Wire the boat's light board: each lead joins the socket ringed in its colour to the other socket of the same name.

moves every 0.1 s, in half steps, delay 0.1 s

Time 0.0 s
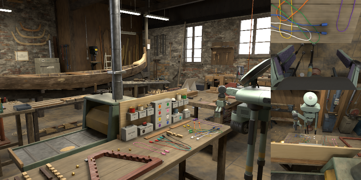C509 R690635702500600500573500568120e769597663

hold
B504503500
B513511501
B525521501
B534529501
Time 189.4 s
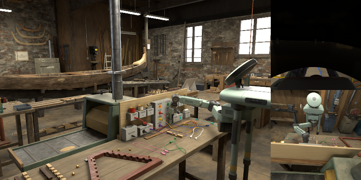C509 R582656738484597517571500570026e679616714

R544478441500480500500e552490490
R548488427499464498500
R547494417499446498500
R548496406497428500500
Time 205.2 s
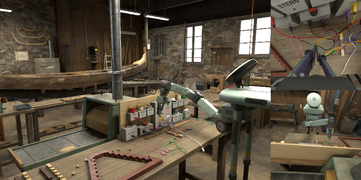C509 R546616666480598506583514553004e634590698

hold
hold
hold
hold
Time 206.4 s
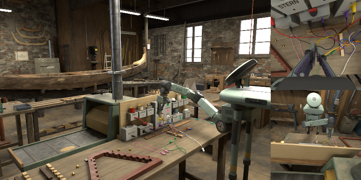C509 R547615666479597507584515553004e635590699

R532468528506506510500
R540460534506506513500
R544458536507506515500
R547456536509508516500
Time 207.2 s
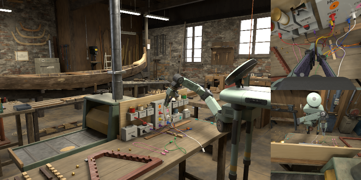C509 R565599680461590521585525547004e659587704

R542472543508508506500
R543474547510508505500e551498501
R546474550512508505500e554500501
R546474550511508504500e551502501
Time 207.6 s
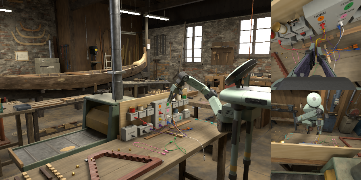C509 R573594689459587528586527544004e667587705

R548474549511508504500e550502499
R543476547510508505500e547504499
R538478541508506503500
R529484530507506502500
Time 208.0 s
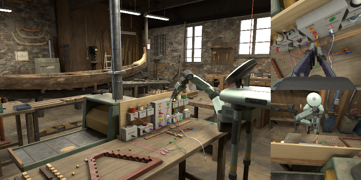C509 R583588700457583537587527541004e679588704

R519490518504504502500
R509494508
hold
hold
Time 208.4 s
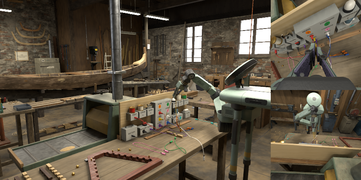C509 R586587702457582539588527540004e681588704

hold
hold
R500498500501500502500
hold
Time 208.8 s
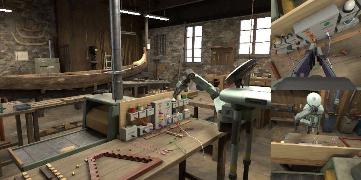C509 R586587702457582539588526540004e681588704

hold
hold
hold
hold
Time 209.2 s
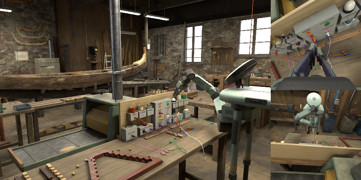C509 R585587702457581539587527540004e681588704

hold
hold
hold
hold
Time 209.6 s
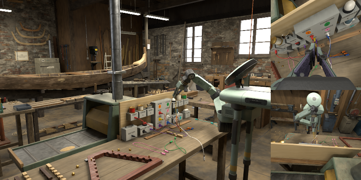C509 R585587702457581539587527540004e681588704

hold
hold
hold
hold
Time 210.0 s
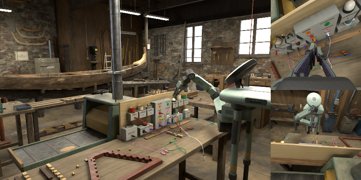C509 R585587702457581539587527540004e681588704

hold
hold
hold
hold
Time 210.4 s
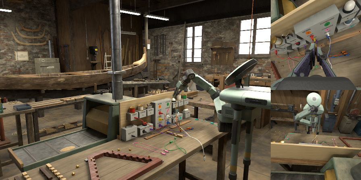C509 R585587702457581539587527540004e681588704

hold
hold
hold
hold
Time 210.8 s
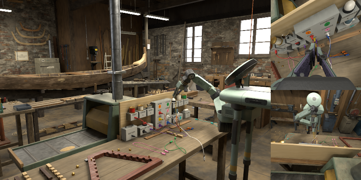C509 R585587702457581539587527540004e681588704

R500500497
R496504493500498497500
R487510485499494496500
R474522470495486491500
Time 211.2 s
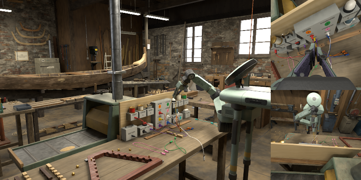C509 R585587701458582539587526541003e681588704

R463532458492480488500
R454540450493476485500e451502505
R449546444491474484500e444502503
R449546441494474484500e439502500
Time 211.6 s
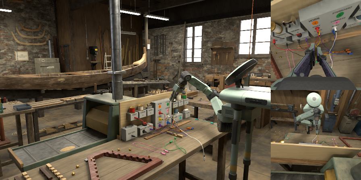C509 R575595691461588527582519554003e670589706

R448546440493474482500e433506500
R453544446494476484500e438506498
R458546452494476484500e441510499
R465552459494478484500e446516499
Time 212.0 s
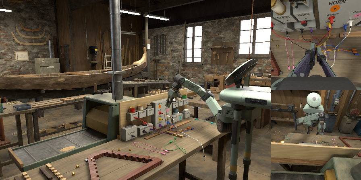C509 R565605679469593517573512568003e656590705

R467560462491480481500e448522501
R470570465490480479500e448528501
R471574467490480479500e446532499
R473576465492478478500e445534497
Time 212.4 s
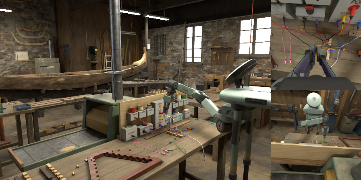C509 R559618672479598508564507576003e647593705

R474576467493480477500e441532493
R475576468494482478500e442534492
R476574473496484483500e450532491
R483572480497488487500e465532496
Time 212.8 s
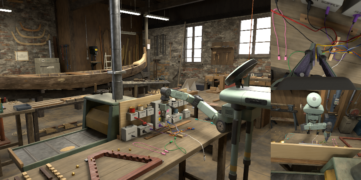C509 R553635665496600501552501585004e633602703

R491574487498492491500e480532501
R499578493
R502584496
R503582497
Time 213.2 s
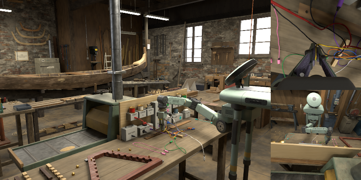C509 R552652663500600500549500587004e630610705

R503572497
R502552499
R502532499e503510503
R502514499
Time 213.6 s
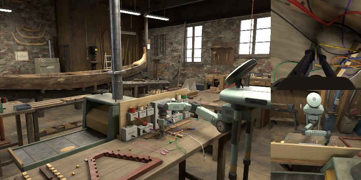C509 R553663663500600500549500587004e631616706

R500504500
hold
R500500500
hold
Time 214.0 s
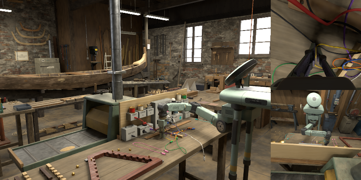C509 R553665663500600500549500587004e631616706

hold
hold
R500500500500500500518
hold
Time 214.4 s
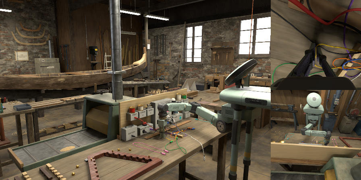C509 R553664662500600500549500587005e631616706

hold
hold
hold
hold
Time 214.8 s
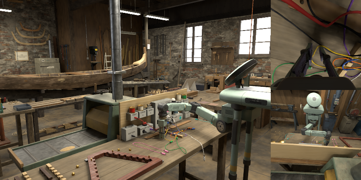C509 R553664662500600500549500587022e631616706

R500488500500500500523
R500470500
R500440500
R500414500
R506402492e498448486
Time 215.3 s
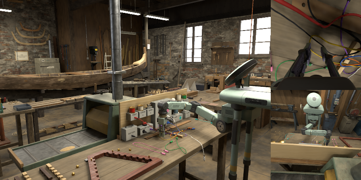C509 R553656663500600500549500587039e630611705

R520412480e504446486
R542440466503508500500
R569470451501522502500
R589496465503538503500
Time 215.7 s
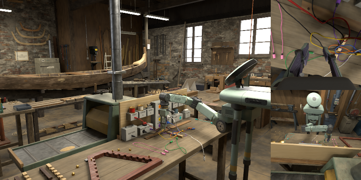C509 R557641659499600501551500586045e632603703

R598506500503554503500e588480525
R596508541504564505500
R590510573505570503500
R581512591505570503500
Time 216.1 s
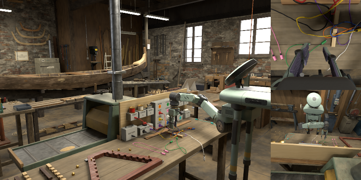C509 R576640658497600504578500563045e649599708

R579514601507572502500e623494507
R578512599506570500500e612490495
R580510598507570499500
R578510596509568498500
